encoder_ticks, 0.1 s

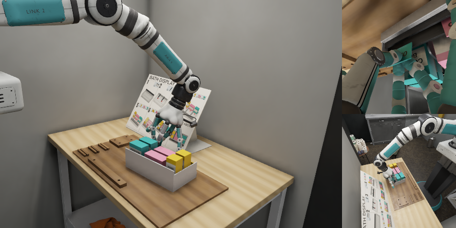R joints 14 73 59 8 73 164, 625 -109 89, -37 22 -90, -93 -2 38, 1, tips 0 -7 145, 89 -29 145, 6 7 147, -6 7 147, -94 -30 144. Torso joints 885. Base. Camera -63 -767 518, 72 62 -32, 67 -74 4
2208,2879,2717,2134,2876,3911,1,0,-7,145,89,-29,145,6,7,147,-6,7,147,-94,-30,144,885,0,0,2048

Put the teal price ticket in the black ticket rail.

2208,2883,2713,2132,2879,3914,0,0,-1,143,90,-29,145,1,2,143,-1,2,143,-100,-32,139,885,0,0,2048
